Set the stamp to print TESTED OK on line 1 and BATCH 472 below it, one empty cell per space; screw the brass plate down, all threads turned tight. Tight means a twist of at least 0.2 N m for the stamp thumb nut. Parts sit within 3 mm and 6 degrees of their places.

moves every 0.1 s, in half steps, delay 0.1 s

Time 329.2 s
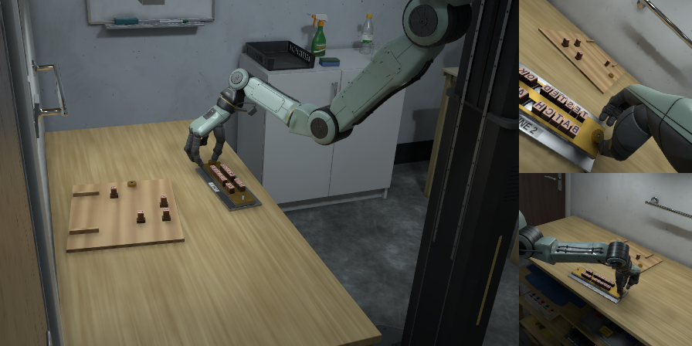C526 R471684653500600501410500457037t508525648i531581650m508582649r487549579e557635612

R520506506t516510500
R519508522497480501500t516513499
R509500523497450501500t507509499
R503498517498436499500t501504500
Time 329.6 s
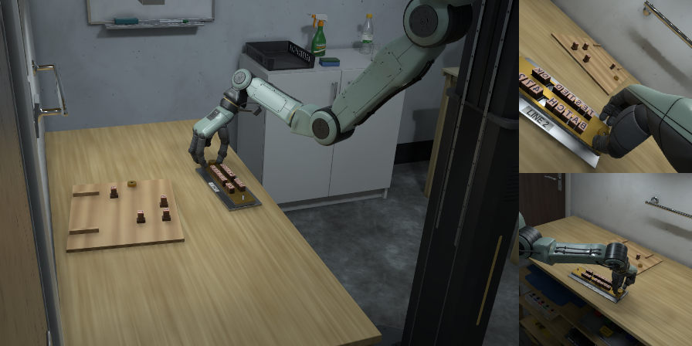C526 R474684653500600500415500447031t524532648i531582650m508582649r487549579e558636612

R500498507500438500500t497500500
R500498500500452500500t494498500
Rt494497500
R501498498500496500500t497498500
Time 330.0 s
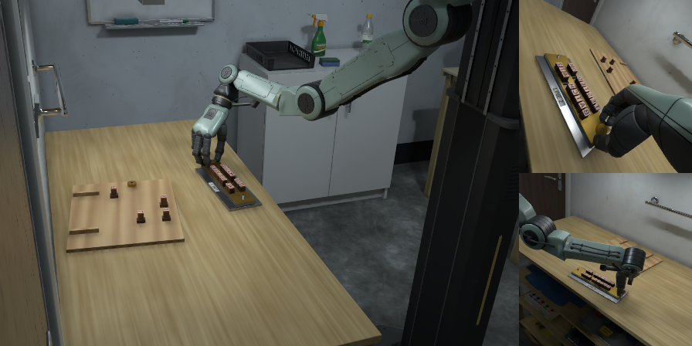C526 R474684655500600500443500418030t522532648i531582650m508582649r487549579e548622622

hold
R500498500
R500500500500490500500
R500500500500472500500
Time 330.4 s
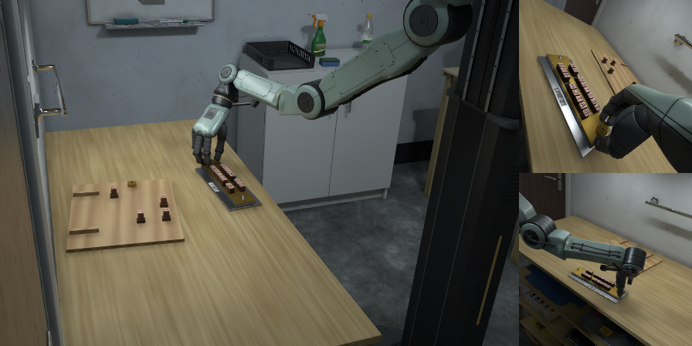C526 R474684655500600500444500417032t520531648i531582650m508582649r487549579e548622622

R499500502500462500500
R499500502500472500500
R500502500501486498500
R501504498501494498500
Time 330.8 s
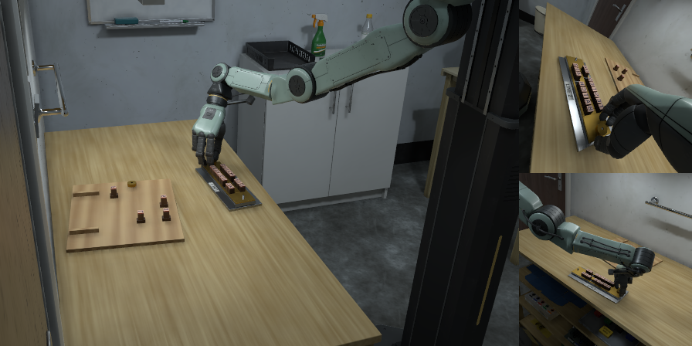C526 R474684655500600500463500407032t520531648i531582650m508582649r487549579e542612627

hold
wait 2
Ri500500501
hold
R500504500
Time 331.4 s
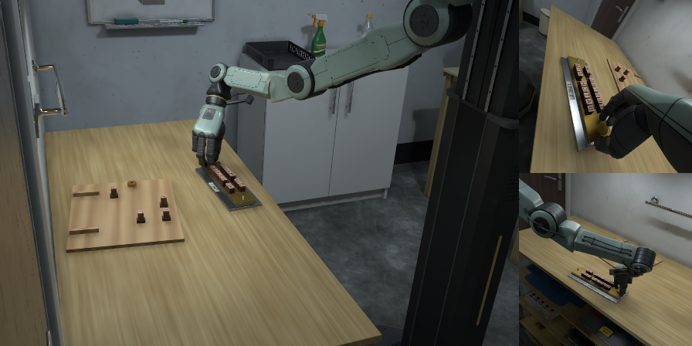C526 R474684655500600500465500406031t520531648i530581650m508582649r487549579e541610627

Ri501501500
hold
hold
R504504501
hold
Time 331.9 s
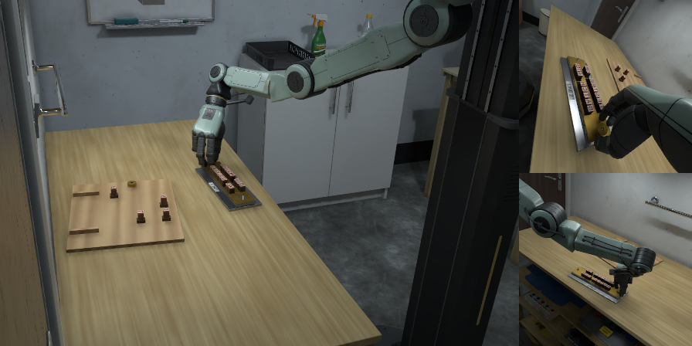C526 R474684655500600500465500406031t520531648i531581650m508582649r487549579e540609628

Ri500501500
R502504501
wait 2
Rt500501500i500499500m500499500
Rt500504500i500495500m500496500
Rt500507500i500492500m500492500
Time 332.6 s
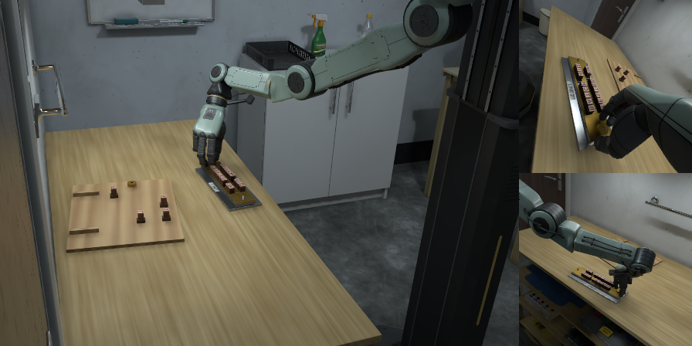C526 R475684655500600500465500406031t520531648i531582650m508581649r487549579e541610628

Rm500494500
Rt500507498i499497499m500497499r500500499
Rt502518494i498493497m500493496r500500497
Rt503530489i498488496m499487494r500500496
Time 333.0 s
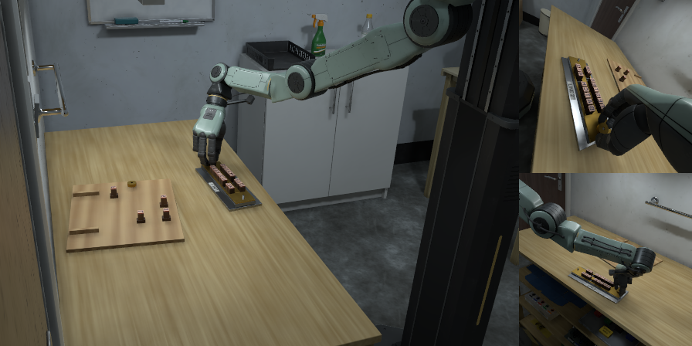C526 R475685655500600500465500406020t519537648i531576649m508576649r487549579e541610628

Rt504531488i498487496m499486494
Rt505530489i498487496r500500497
Ri498486496m500486495r500500497
R501502498500502500500r500500497
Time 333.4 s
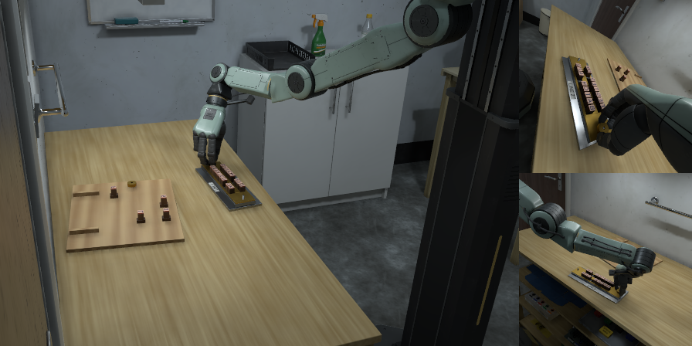C526 R475685656500600500465500406016t518539648i530574649m507574648r487549575e541610628

R501502498500516500500t506530488m500486494r500501497
R501504498500530500500r500501497
R501504498500536500500
R501504498500538500500i498488496m499487494r500501497
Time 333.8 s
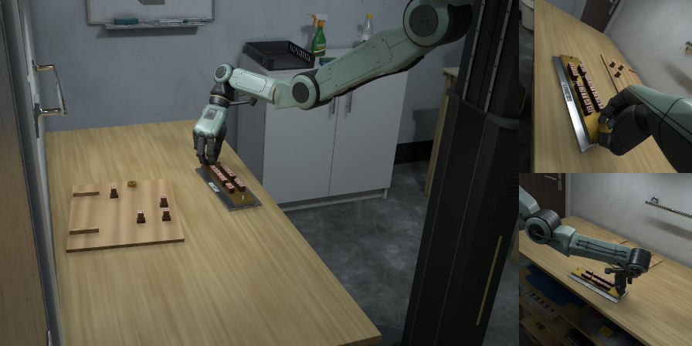C526 R475685655500600500452500412015t515539648i531573649m508574649r487550571e544616625

R501502498500538500500t511529489i498489496
R498502499500538500500t509527490r500501498
R498502499500538500500
R498502499499538502500
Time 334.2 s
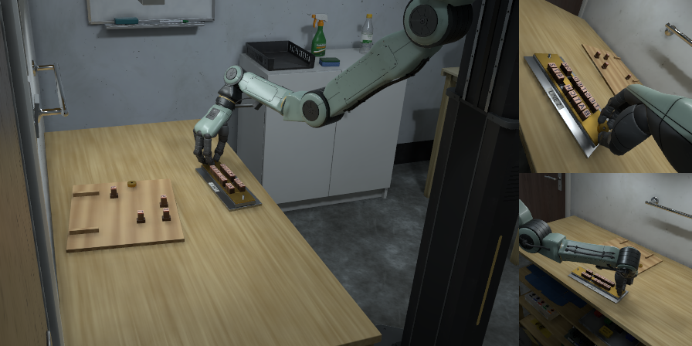C526 R475685655501600500430500429013t516541647i531572649m507574649r487551568e552626620

R497502501499540502500
R497502501500540500500t511525491i497491497r500501499
R497502501502538501500
R497502501502538501500
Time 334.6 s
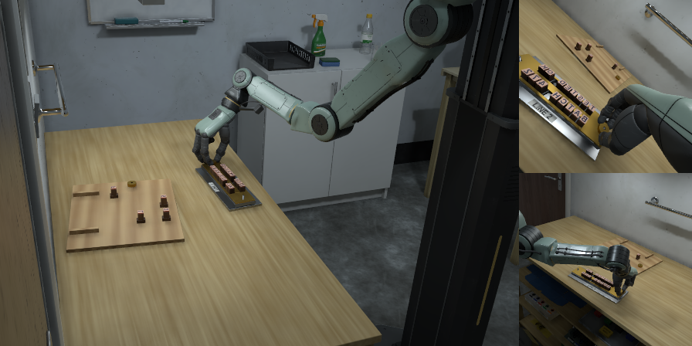C526 R475685655500600500413500451013t515541647i531572649m507574649r487551567e558634614

R497502501500540500500t513525490
R496502502500538500500
R496502502502524501500
Rt514527490i497490496
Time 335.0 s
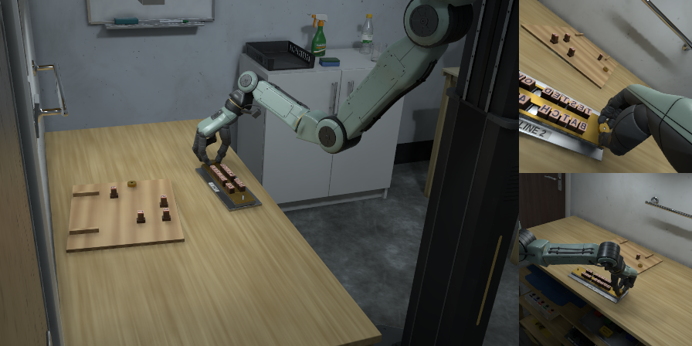C526 R475685655500600500403500474013t514541647i531572649m507574649r487552567e562640608

hold
hold
R498502503500520500500t515528489m500486494
R498502503500534500500
